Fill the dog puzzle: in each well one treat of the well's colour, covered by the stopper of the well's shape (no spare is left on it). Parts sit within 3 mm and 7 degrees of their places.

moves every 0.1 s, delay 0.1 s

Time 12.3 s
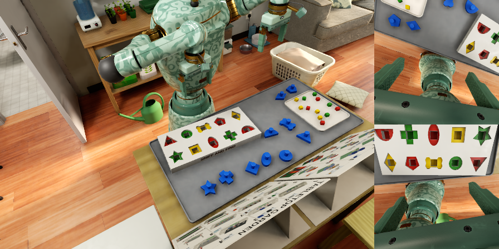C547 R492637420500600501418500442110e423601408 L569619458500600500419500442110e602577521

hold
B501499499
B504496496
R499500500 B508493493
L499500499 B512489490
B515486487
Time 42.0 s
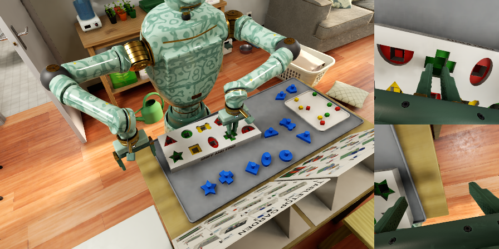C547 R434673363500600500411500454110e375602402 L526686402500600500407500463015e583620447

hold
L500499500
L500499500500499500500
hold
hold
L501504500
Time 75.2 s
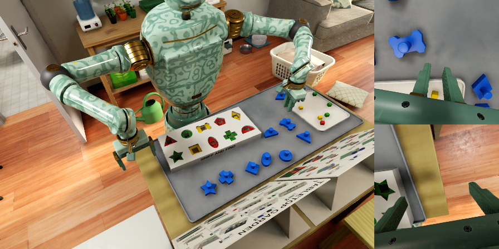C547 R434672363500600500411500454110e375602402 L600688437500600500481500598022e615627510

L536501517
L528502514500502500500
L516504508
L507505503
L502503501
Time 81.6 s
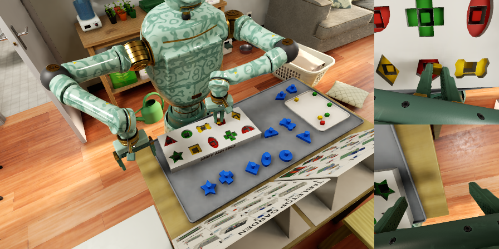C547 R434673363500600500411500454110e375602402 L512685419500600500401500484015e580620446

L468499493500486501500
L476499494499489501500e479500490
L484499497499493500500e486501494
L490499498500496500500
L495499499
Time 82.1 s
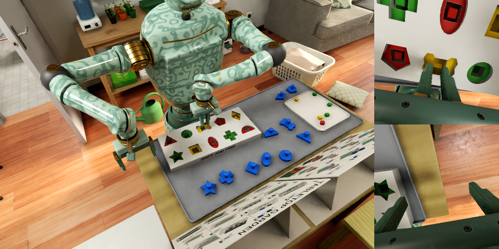C547 R434672363500600500411500454110e375602402 L497685416500600500407500463015e565618438

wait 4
L500499501
hold
L500499501
hold
hold
L500503500499499500500
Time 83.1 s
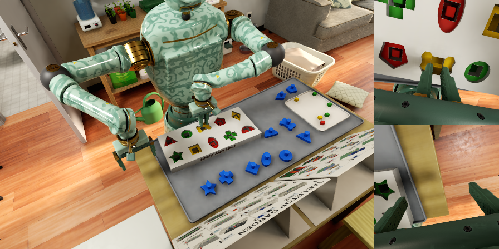C547 R434673363500600500411500454110e375602402 L497685416500600500407500463015e565618438

L499508500
L499511500
L500513500
L500511501
L500508501
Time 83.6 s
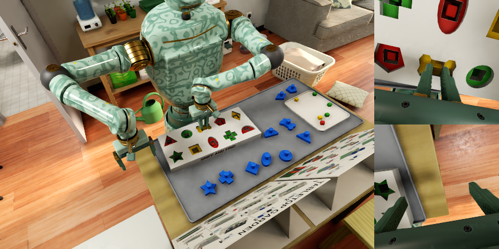C547 R434673363500600500411500454110e375602402 L497690416500600500408500462015e564622438

hold
L500502500500500500510
L500500500500500500503
hold
hold
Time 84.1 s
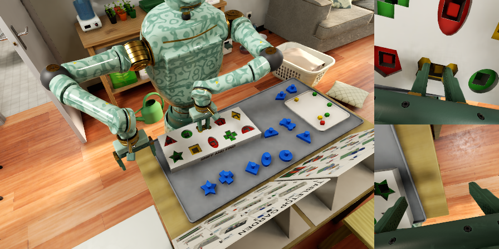C547 R434673363500600500411500454110e375602402 L497692416500600500408500462018e564623438

hold
hold
hold
L500497501
L500495501
L500493501
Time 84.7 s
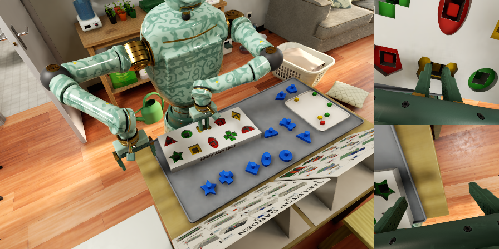C547 R434673363500600500411500454110e375602402 L497691416500600500408500462018e564622438

L499492501500500500504
L499493501
L499496501
hold
L500499500
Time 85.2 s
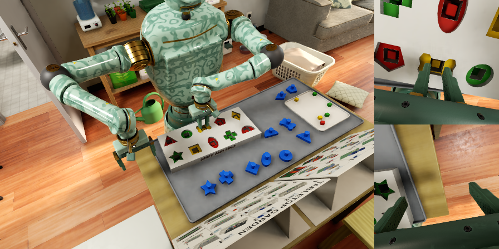C547 R434673363500600500411500454110e375602402 L497689416500600500408500462022e564620438

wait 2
L500500501500500500497
hold
L500500500500500500497
L500499500
L500499501500500500497
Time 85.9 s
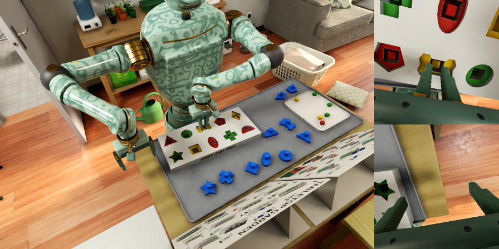C547 R434673363500600500411500454110e375602402 L497689416500600500408500462016e564620438

hold
L500500500500500500497
hold
L500499501500500500497
L500499501
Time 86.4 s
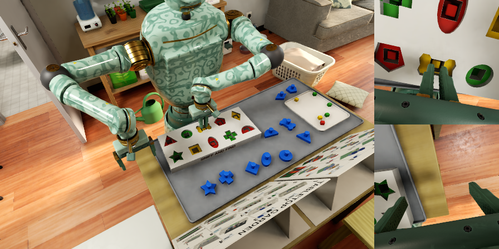C547 R434673363500600500411500454110e375602402 L497689416500600500408500462005e564620438

L500500500500500500497
hold
hold
L500501501497500506500
L500504501494500512500
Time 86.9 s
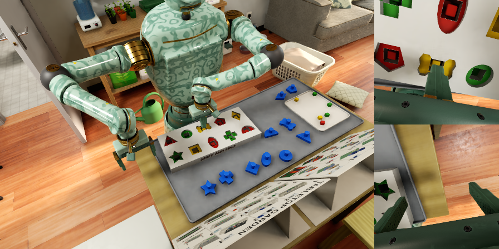C547 R434673363500600500411500454110e375602402 L496689416499600499408499462000e564620438

L502505501493500514500
L502505501494500513500
L500505500497500508500
L500505500e505512505
L500504500
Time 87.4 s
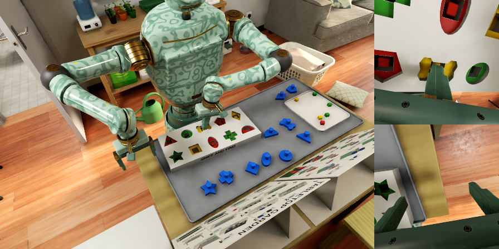C547 R434673363500600500411500454110e375602402 L497692416479597490410477463000e577631445

L500503501
L499501501
hold
L499500500
L499500500
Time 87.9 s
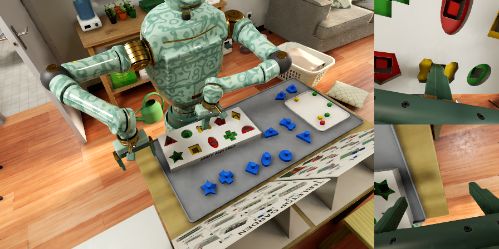C547 R434673363500600500411500454110e375602402 L497693416479597490410477463000e577632445

L498500500
hold
hold
L499499500
L499496500
L500492501500500499500
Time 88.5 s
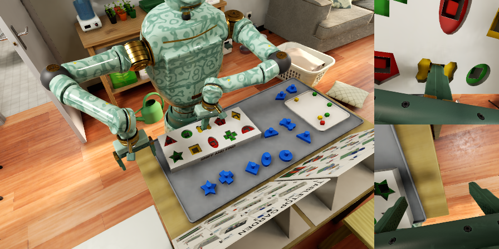C547 R434673363500600500411500454110e375602402 L496693416479597491410477463000e576631445

L501492501502500494500
L501494500505500488500
L501494499506500486500
L501494500506500486500
L501495501503500491500
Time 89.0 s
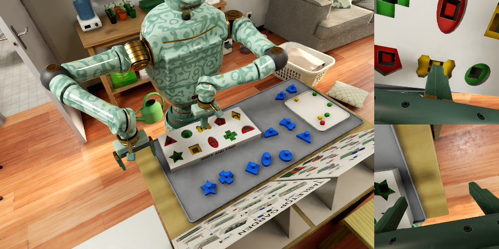C547 R434673363500600500411500454110e375602402 L497689415493600496408493462000e568623440

L501498501501500497522
hold
L500500500
hold
hold
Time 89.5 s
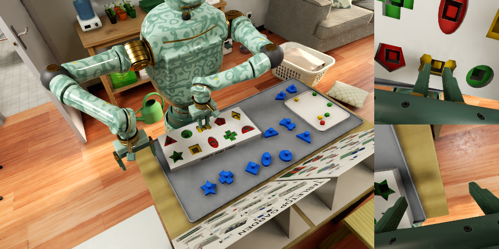C547 R434673363500600500411500454110e375602402 L497688416501600500408501462022e564619438

hold
L508499504
L518498507
L530498511500501500500
L540498515500502500500e539501520
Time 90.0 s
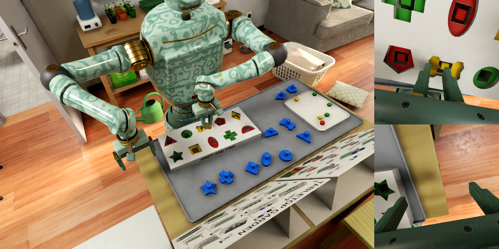C547 R434673363500600500411500454110e375602402 L502688417501600499408501462022e568619439

L546499517500503500500
L549500518500504500500
L550500519501504500500
L549500519501504500500
L550500518500504499500
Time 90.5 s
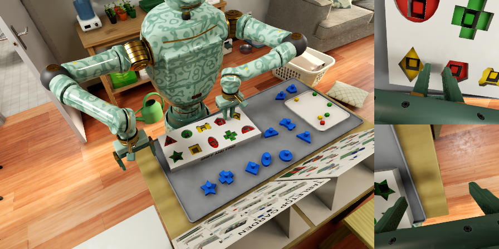C547 R434673363500600500411500454110e375602402 L529688427500600499405500468022e591619454

L550500518500504499500e534504545
L550500518501505500500
L549500518501505500500
L550499518500504499500
L550500518500504499500
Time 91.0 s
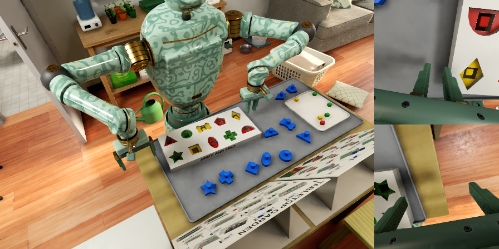C547 R434672363500600500411500454110e375602402 L556688436500600499403500476022e610620480

L550500518500505500500
L550500518501505500500
L551500518501504499500
L550500517500504499500
L549500517500504499500
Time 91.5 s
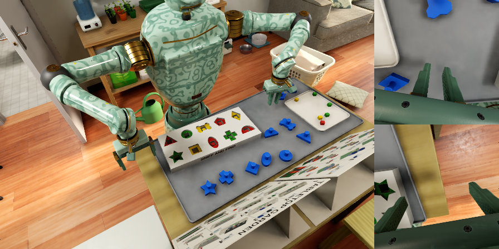C547 R434673363500600500411500454110e375602402 L587688447500600500401500485022e616621513

L549500518500504499500
L550500518500504499500
L550500518500505500500
L549500517500505500500
L550500517500504499500
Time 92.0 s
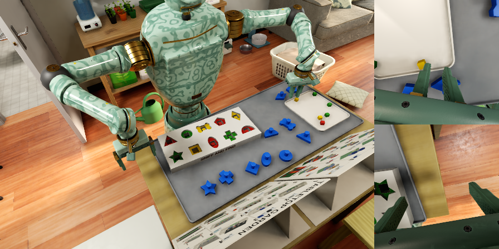C547 R434673363500600500411500454110e375602402 L612688456499600499400499493022e615620527

L548500517500504499500
L546501516500504499500
L540502514501504499500
L531502511
L519504506500502499500
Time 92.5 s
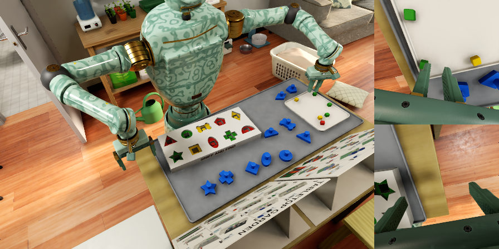C547 R434672363500600500411500454110e375602402 L637689465499600500400499500022e613620532

L508505503
L502504501
hold
hold
hold
hold
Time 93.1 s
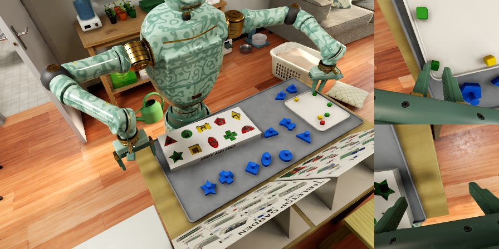C547 R434672363500600500411500454110e375602402 L640691466500600500400500502022e613620532

hold
L499499499
hold
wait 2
L502504503
L503508504
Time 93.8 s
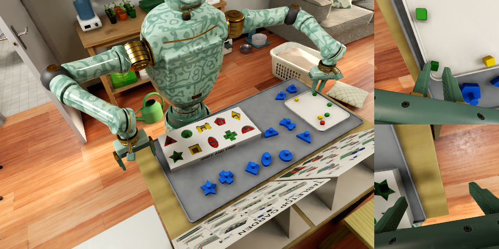C547 R434672363500600500411500454110e375602402 L640690465500600500400500502022e613620531

L502508503
L501506501
L500504501
L499503500
hold
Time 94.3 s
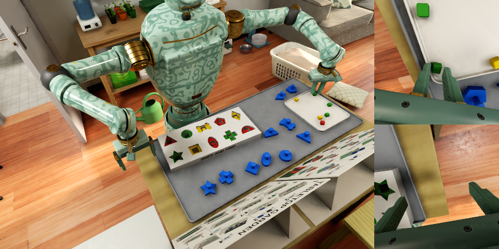C547 R434673363500600500411500454110e375602402 L641694466500600500400500502022e613621531

L500500500
L500500501500500500497
hold
hold
L500499500500500500497
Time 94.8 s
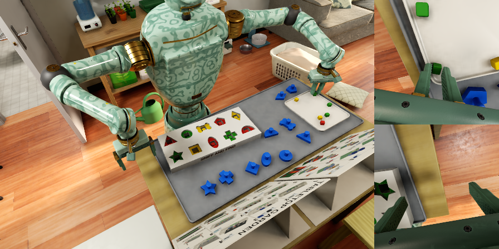C547 R434672363500600500411500454110e375602402 L641695466500600500400500502019e613621531

hold
L500499500500500500497
hold
hold
L500500500500500500496
L500500500500500500509
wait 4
L499490500
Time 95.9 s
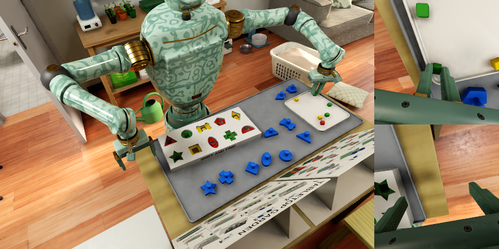C547 R434672363500600500411500454110e375602402 L641695466500600500400500502015e613621531

L495481499
L480481494
L464486488500499500500
L455490484500498501500
L451494483500497501500e502498493
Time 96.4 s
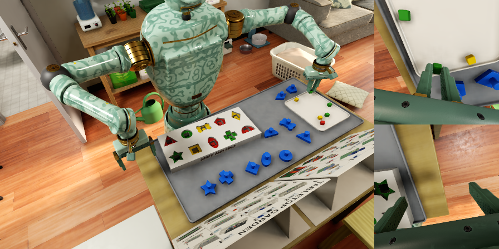C547 R434673363500600500411500454110e375602402 L628687462500600500400500500015e613620532

L448497482500496501500e503498489
L448498482500496501500e504500484
L449499482500496501500e505499480
L450499482500496501500
L449499482500497501500
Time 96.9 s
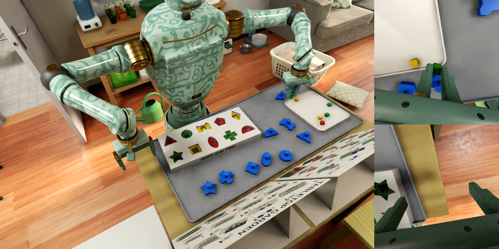C547 R434673363500600500411500454110e375602402 L602686453500600500400500493015e615619525

L449499483500497501500
L448499483500496501500
L449499482500496500500
L450500482499497500500
L449500482499497501500
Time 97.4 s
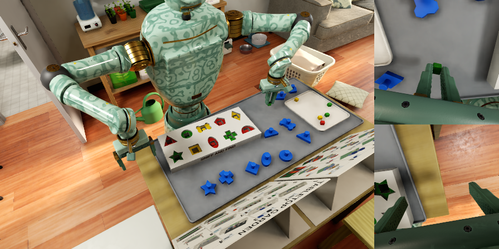C547 R434672363500600500411500454110e375602402 L574685443501600500401501486015e616620504

L450499483500496501500
L450499483500496501500
L450499482500496501500
L449499482500496500500
L450499482500496500500
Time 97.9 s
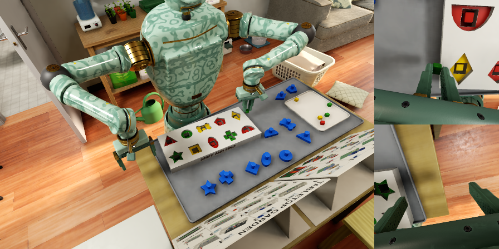C547 R434672363500600500411500454110e375602402 L546685433500600500402500479015e607619475

L450499482499496501500
L450498482499497501500
L450498482499497501500
L450499481500496501500
L450499481500496501500e455502470
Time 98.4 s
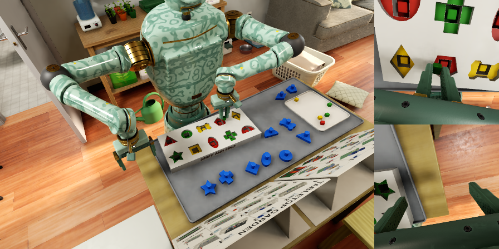C547 R434673363500600500411500454110e375602402 L518685423500600500404500472015e587617450

L450499482499496500500e455503475
L449499482499496500500
L451499481499497501500
L454499482499497501500
L460499485499497501500
